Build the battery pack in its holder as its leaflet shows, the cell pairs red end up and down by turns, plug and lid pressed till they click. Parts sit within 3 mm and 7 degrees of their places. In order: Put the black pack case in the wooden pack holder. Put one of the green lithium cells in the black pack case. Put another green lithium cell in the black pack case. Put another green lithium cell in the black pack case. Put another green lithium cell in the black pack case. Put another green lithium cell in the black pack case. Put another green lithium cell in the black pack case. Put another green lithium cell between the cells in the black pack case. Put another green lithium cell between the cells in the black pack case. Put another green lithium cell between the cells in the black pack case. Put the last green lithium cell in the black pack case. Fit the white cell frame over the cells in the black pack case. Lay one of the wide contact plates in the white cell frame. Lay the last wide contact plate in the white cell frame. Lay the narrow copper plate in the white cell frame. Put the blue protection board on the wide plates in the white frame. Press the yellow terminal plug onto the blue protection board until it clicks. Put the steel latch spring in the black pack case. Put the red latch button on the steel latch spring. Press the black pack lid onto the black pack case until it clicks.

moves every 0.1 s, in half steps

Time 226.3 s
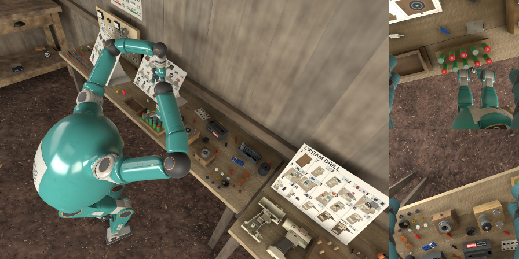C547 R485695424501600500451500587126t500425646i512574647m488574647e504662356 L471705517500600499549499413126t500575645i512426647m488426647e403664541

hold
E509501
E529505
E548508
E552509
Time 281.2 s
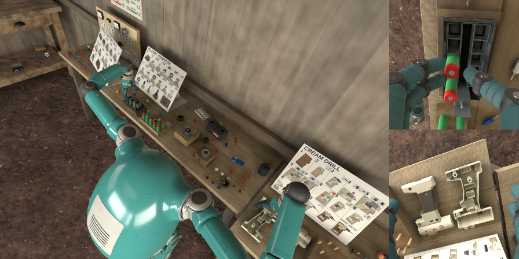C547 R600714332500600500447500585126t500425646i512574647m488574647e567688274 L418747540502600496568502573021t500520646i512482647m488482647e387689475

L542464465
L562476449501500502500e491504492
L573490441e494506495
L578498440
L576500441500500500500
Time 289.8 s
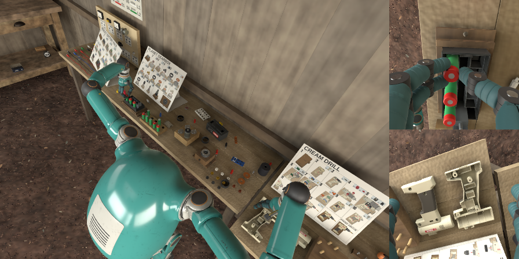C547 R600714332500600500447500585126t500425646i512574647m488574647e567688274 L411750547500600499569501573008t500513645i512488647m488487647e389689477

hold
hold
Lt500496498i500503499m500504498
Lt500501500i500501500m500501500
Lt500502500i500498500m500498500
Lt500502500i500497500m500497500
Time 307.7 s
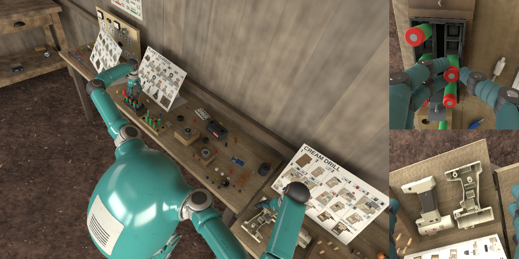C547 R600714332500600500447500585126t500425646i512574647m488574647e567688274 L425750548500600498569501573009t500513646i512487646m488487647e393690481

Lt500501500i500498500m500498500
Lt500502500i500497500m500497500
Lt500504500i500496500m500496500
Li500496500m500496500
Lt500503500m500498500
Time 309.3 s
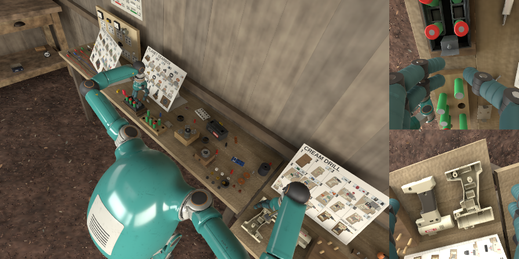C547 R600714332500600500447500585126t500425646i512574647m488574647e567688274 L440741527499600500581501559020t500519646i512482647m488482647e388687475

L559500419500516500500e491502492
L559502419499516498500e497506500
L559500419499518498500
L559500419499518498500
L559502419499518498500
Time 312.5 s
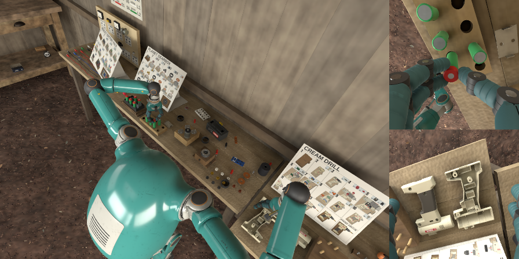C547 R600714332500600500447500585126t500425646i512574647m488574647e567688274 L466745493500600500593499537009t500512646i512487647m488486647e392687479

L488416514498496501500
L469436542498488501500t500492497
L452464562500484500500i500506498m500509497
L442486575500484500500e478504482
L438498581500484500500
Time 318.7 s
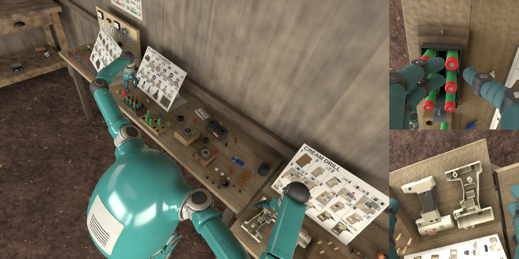C547 R600714332500600500447500585126t500425646i512574647m488574647e567688274 L417743555499600499569502573021t500519645i512481647m488482647e397691484

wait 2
Lt500498500i500495500m500496500
Li500493502
Li500493501m500496500
Li500493501
Li500493501
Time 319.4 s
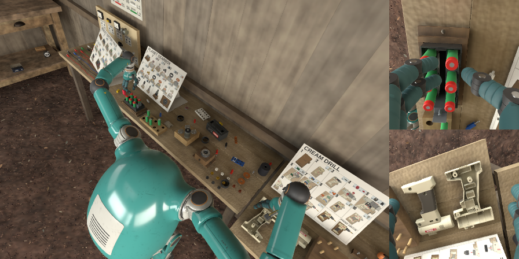C547 R600714332500600500447500585126t500425646i512574647m488574647e567688274 L417743555499600499569502573025t500517645i512473648m488477647e397691484

Li500493501
Li500493501
Li500493501
Li500493501
Li500493500
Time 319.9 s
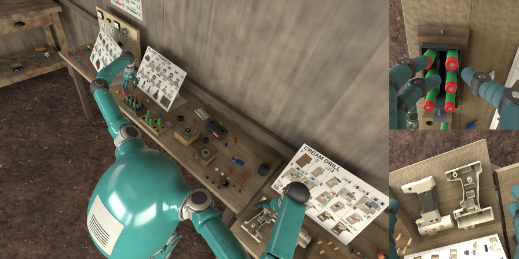C547 R600714332500600500447500585126t500425646i512574647m488574647e567688274 L417743555499600499569502573030t500517645i512462650m488477647e397691484

Li500493500
Li500493500
L503500498500502500500i500493500
L516496485500506500500i500493500
L530492470500512500500i500493500
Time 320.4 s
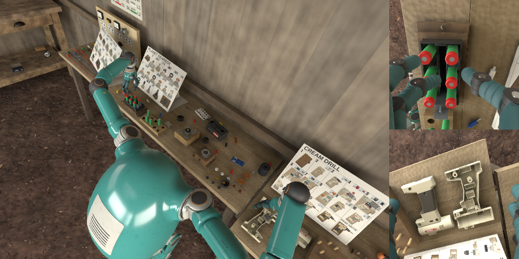C547 R600714333500600500447500585126t500425646i512574647m488574647e567688274 L420742552499600499571502570036t500517645i512452650m488477647e396690483

L546492452500516500500i500493499
L559496439500518500500i500493499e478494479
L567500433499520498500i500493499
L569500432500520497500i500494499
L567500433499520498500i500495499
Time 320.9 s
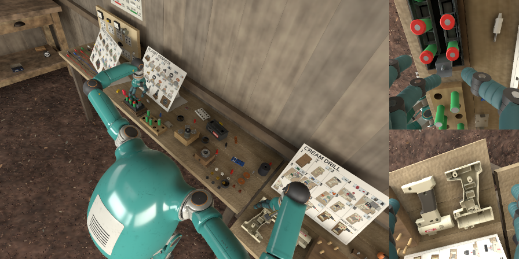C547 R600714332500600500447500585126t500425646i512574647m488574647e567688274 L437742536499600500582501557040t500517645i512442648m488477647e391688478

L567500433499522498500i500496500
L565502434499520498500
L559506442500516500500i500498500
L537518463500512500500i500497500
L516528485499510498500
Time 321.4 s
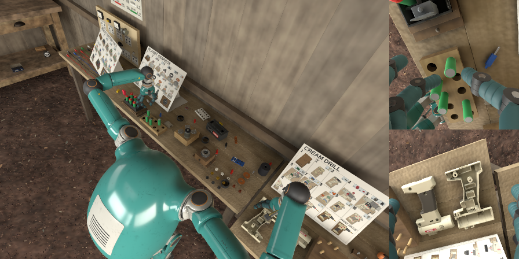C547 R600714332500600500447500585126t500425646i512574647m488574647e567688274 L451744522499600500590501543043t500517645i512437648m488477647e391687478

L505520496i500497500
L502508499i500497500
Li500497500
Li500497499
L499502498i500497499
L499514493i500497499
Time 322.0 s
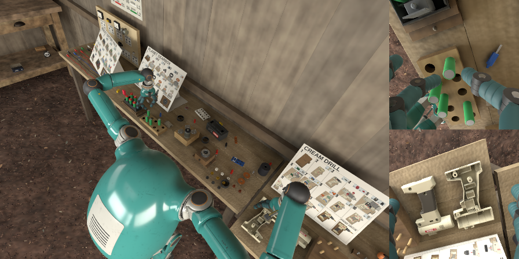C547 R600714332500600500447500585126t500425646i512574647m488574647e567688274 L451746521500600500591500542046t500517645i512432648m488477647e391687478

L500526487i500498500
L500530490
L499528496i500498500
L499518498i500498500
Li500497499
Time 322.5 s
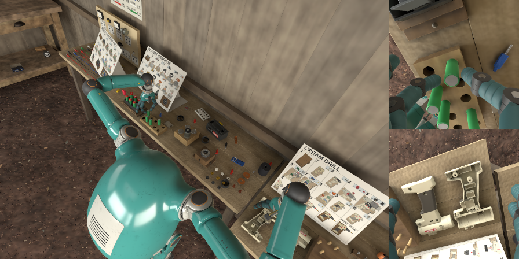C547 R600714332500600500447500585126t500425646i512574647m488574647e567688274 L451753519500600500591500542047t500517645i512428647m488477647e390687477

hold
hold
Lt500497501i500499500m500503501
Lt500497500
Lm500504500
Lt500499500m500505499
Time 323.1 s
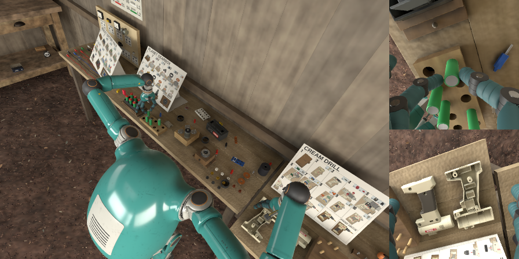C547 R600714332500600500447500585126t500425646i512574647m488574647e567688274 L451753519500600500591500542044t500515645i512426647m488480647e390687477

Lm500505499
Lm500505499
Lm500505499
Lt500499500
Lt500498500
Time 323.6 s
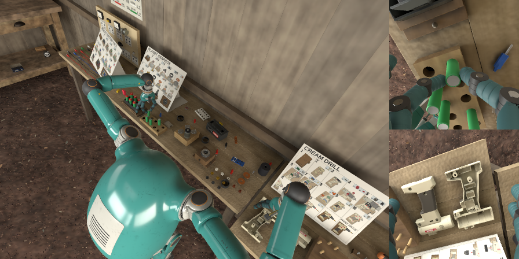C547 R600714332500600500447500585126t500425646i512574647m488574647e567688274 L451753519500600500591500542043t500515646i512426647m488484647e390687477

Lt500497499
Lt500496498
Lt500496498
L500496500
L500476500
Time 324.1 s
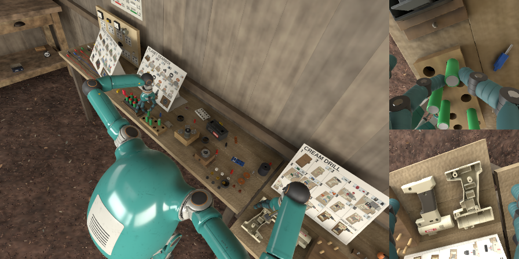C547 R600714332500600500447500585126t500425646i512574647m488574647e567688274 L451752519500600500591500542042t500514645i512426647m488484647e390687477

L501450502
L501422502
L495408506e501504504
L475424527
L454450551
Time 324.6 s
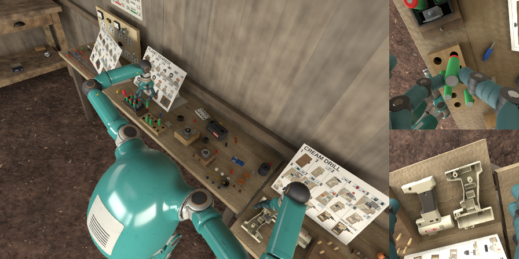C547 R600714332500600500447500585126t500425646i512574647m488574647e567688274 L448733523500600500591500542041t500513645i512426647m488484647e390687478

L439476568
L433492577
L433498577
L437500572
L454512551503500500500
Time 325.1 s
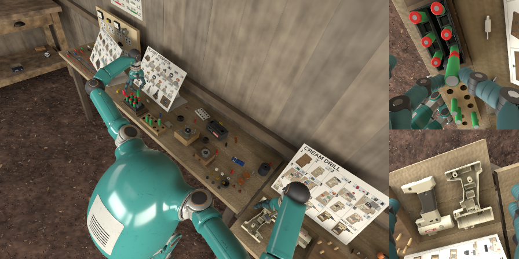C547 R600714332500600500447500585126t500425646i512574647m488574647e567688274 L430731543500600499591500542041t500513645i512426647m488484647e393688480

L475522527
L490514510
L498504504
hold
L500500500
L500502500
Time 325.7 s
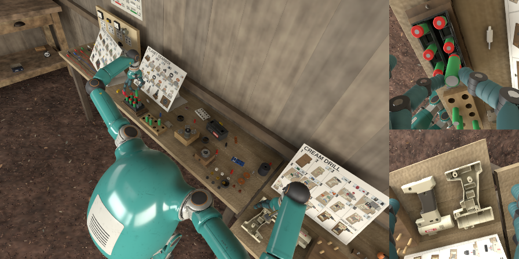C547 R600714332500600500447500585126t500425646i512574647m488574647e567688274 L428733545500600500591500542041t500513645i512426647m488484647e393688480

L502510499497500502500
L503518498494500505500
L503528500495500504500
L503536500497500502500
L502540499
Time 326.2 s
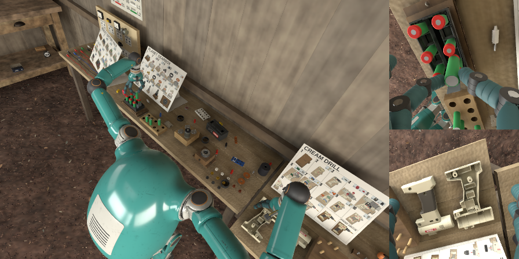C547 R600714332500600500447500585126t500425646i512574647m488574647e567688274 L428739545497600497591504542041t500513645i512426647m488484647e394689482

L502536499
L500522500
L500508500
L500504500
L500506500
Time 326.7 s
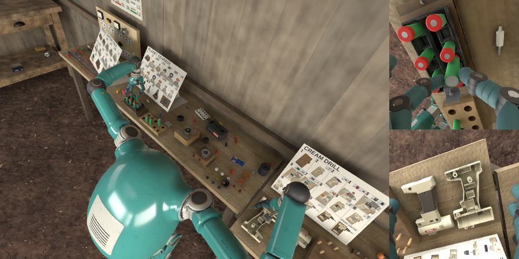C547 R600714332500600500447500585126t500425646i512574647m488574647e567688274 L428745545497600497591504542041t500513645i512426647m488484647e394689482

L500508500
L500508500
hold
hold
hold
L500504500
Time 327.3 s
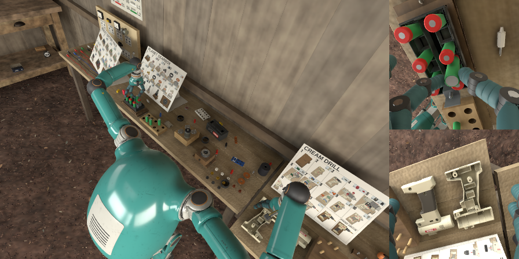C547 R600714332500600500447500585126t500425646i512574647m488574647e567688274 L428746545497600497591504542041t500513645i512426647m488484647e394689482

L500510500
L500520500
L500524500
L500516500
hold
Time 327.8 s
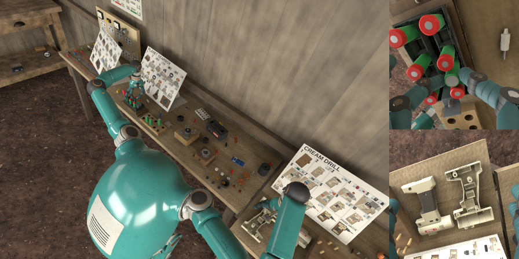C547 R600714332500600500447500585126t500425646i512574647m488574647e567688274 L428751545497600497591504542041t500513645i512426647m488484647e394690482

hold
L500500500
Lt500504500m500496500
Lm500497500
Lt500503499m500497499
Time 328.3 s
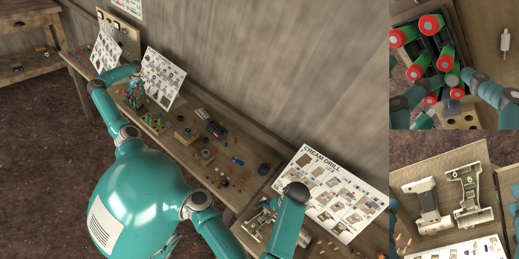C547 R600714332500600500447500585126t500425646i512574647m488574647e567688274 L428751545497600497591504542046t500517645i512426647m488481647e394690482

Lt500502500m500497500
Lm500496500
Lt500500501m500497500
hold
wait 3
L502478499
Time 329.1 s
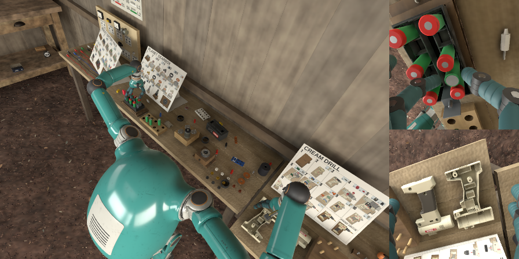C547 R600714332500600500447500585126t500425646i512574647m488574647e567688274 L428751545497600497591504542048t500517646i512426647m488477647e394690482

L505456491
L519454465502500499500
L534466439
L544482423502500499500e474494472
L549494416
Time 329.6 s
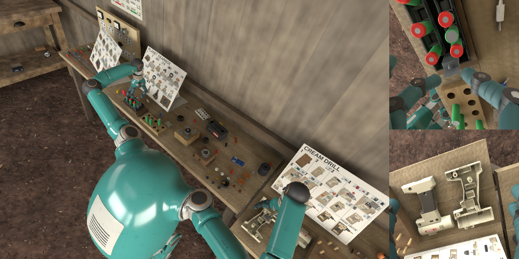C547 R600714332500600500447500585126t500425646i512574647m488574647e567688274 L435742533498600498591503542048t500517646i512426647m488477647e390687477

L550500414500500497500
L548502415500498497500
L548502418
L543506424502500499500
L528520451
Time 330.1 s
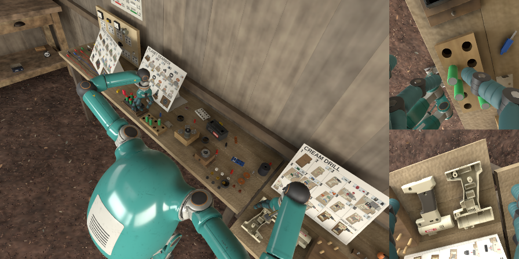C547 R600714332500600500447500585126t500425646i512574647m488574647e567688274 L449742511499600500591500542048t500517646i512426647m488477647e386686472

L511530479499500498500
L504522495
hold
hold
L500500500
L500504500
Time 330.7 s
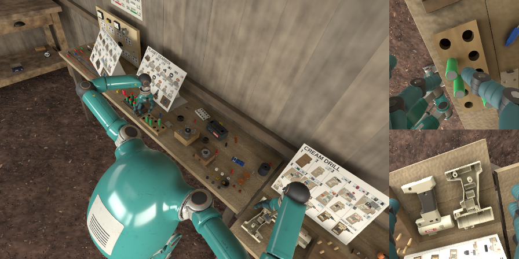C547 R600714332500600500447500585126t500425646i512574647m488574647e567688274 L450746508500600500591500542048t500517646i512426647m488477647e385685471

L502514493
L506526485
L505530491e498510504
L502528496e497508502
L502516499
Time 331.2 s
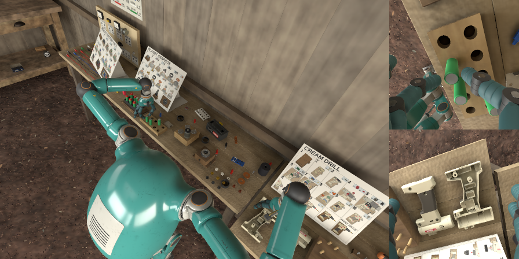C547 R600714332500600500447500585126t500425646i512574647m488574647e567688274 L451753506500600500591500542048t500517646i512426647m488477647e385686472

hold
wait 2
Lt500497500m500503501
hold
Lm500504500
Lm500505499
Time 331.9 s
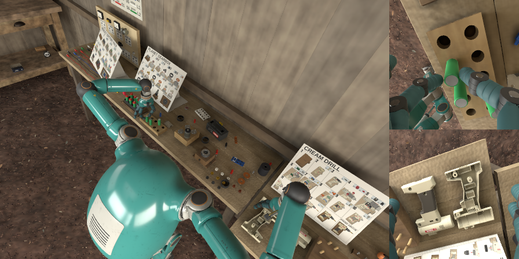C547 R600714332500600500447500585126t500425646i512574647m488574647e567688274 L451753506500600500591500542045t500515646i512426647m488480647e385686472

Lm500505499
Lm500505500
hold
Lt500499500m500505499
Lt500498500m500505499
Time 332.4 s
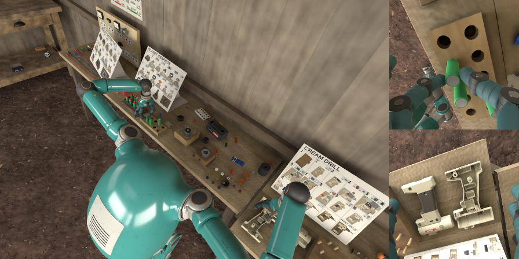C547 R600714332500600500447500585126t500425646i512574647m488574647e567688274 L451753506500600500591500542043t500515646i512426647m488484647e385686472

Lt500497499
Lt500496499
Lt500496498
L500498500
L500478500
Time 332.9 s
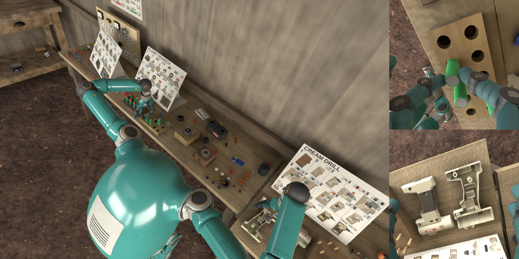C547 R600714332500600500447500585126t500425646i512574647m488574647e567688274 L451753506500600500591500542042t500514645i512426647m488484648e385686472

L498452501
L498426501
L496410505
L484422528
L466446554
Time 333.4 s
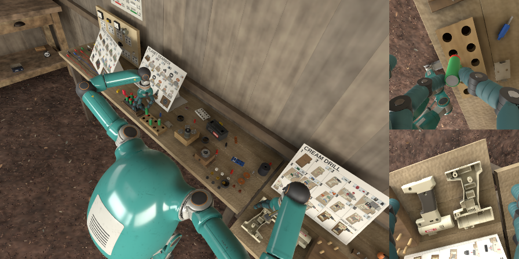C547 R600714332500600500447500585126t500425646i512574647m488574647e567688274 L450734508500600500591500542041t500514645i512426647m488484648e385686471

L453472574
L448490583
L445498586
L445500586
L443500587
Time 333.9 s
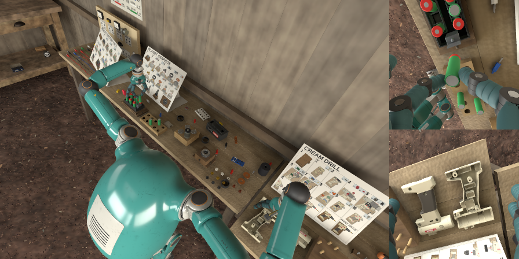C547 R600714332500600500447500585126t500425646i512574647m488574647e567688274 L435730530500600499591500542041t500514645i512426647m488484648e388686475

L444500588
L448500586503500500500
L452502578
L464512555
L482520532
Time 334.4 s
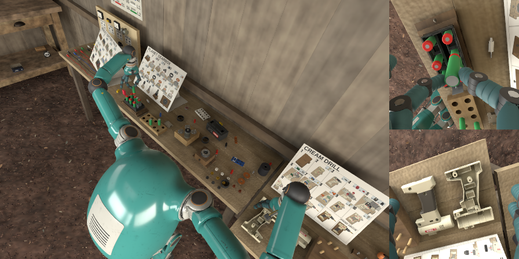C547 R600714333500600500447500585126t500425646i512574647m488574647e567688274 L422731551501600499591500542041t500514645i512426647m488484648e396689483

L493514513
L498504504
hold
L500500500
L500502500
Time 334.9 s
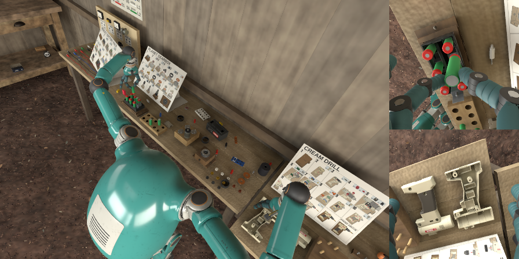C547 R600714332500600500447500585126t500425646i512574647m488574647e567688274 L420733553500600500591500542041t500514645i512426647m488484648e396689484

L499506498498500501500
L500510497495500504500
L500516497494500505500
L500522497495500506500
L500528497
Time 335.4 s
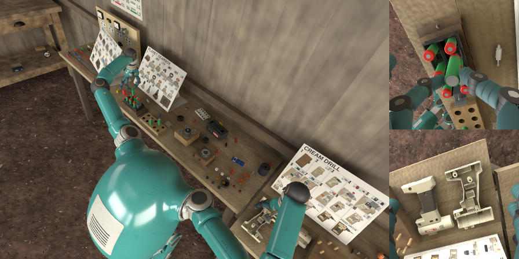C547 R600714332500600500447500585126t500425646i512574647m488574647e567688274 L420737552496600496591505542041t500514645i512426647m488484648e397690485

L502534499498500501500
L500534500
L500530500
L500518500
hold
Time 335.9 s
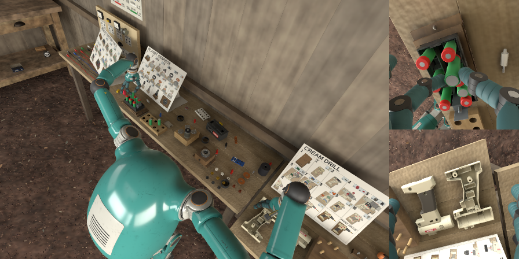C547 R600714332500600500447500585126t500425646i512574647m488574647e567688274 L420745552496600496591506542041t500514645i512426647m488484648e397691485

L500504500
L500506500
L500508500
L500506500
hold
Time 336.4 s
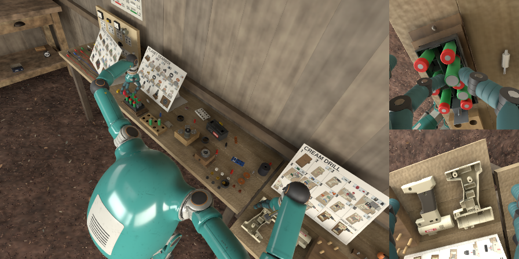C547 R600714332500600500447500585126t500425646i512574647m488574647e567688274 L420746552496600496591505542041t500514645i512426647m488484648e397691484

hold
L500500500
hold
L500502500
L500506500
L500510500
L500520500
L500526500
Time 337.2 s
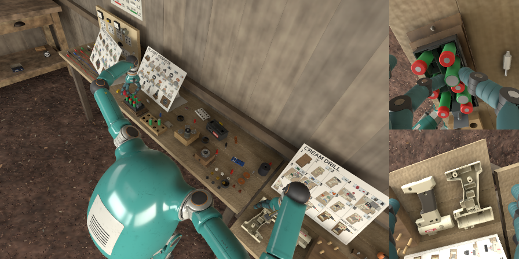C547 R600714332500600500447500585126t500425646i512574647m488574647e567688274 L420749552496600496591506542041t500514645i512426647m488484648e397691484

L500518500
hold
hold
Lt500504500m500496500
Lm500497500
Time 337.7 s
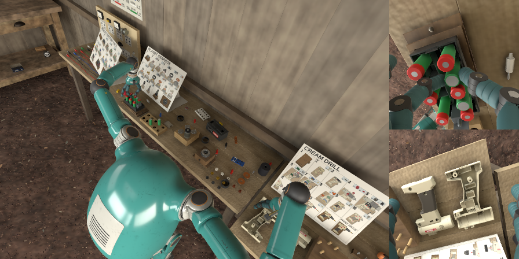C547 R600714332500600500447500585126t500425646i512574647m488574647e567688274 L420751552496600496591506542042t500514645i512426647m488484648e397691484

Lt500503499m500497499
Lt500502500m500497500
Lm500497500
Lt500500501m500497500
hold
hold
Lm500499499
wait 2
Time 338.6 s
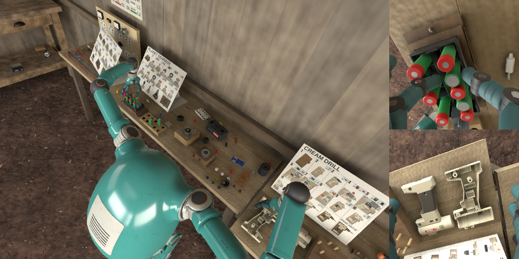C547 R600714332500600500447500585126t500425646i512574647m488574647e567688274 L420751552496600496591506542048t500517645i512426647m488478646e397691484

L502478499
L504458492
L520456470502500499500
L537464446
L549478432502500499500
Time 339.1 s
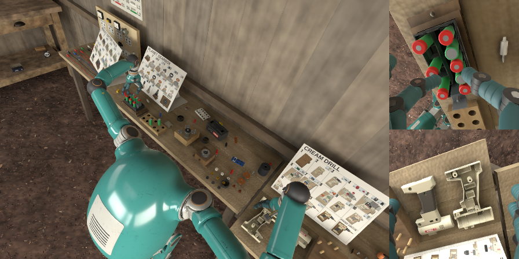C547 R600714332500600500447500585126t500425646i512574647m488574647e567688274 L425743546496600497591505542049t500517645i512426647m488478646e394688481

L554494426500500497500
L556500422
L556500422500500497500
L556500422
L554500423500500497500e489500489
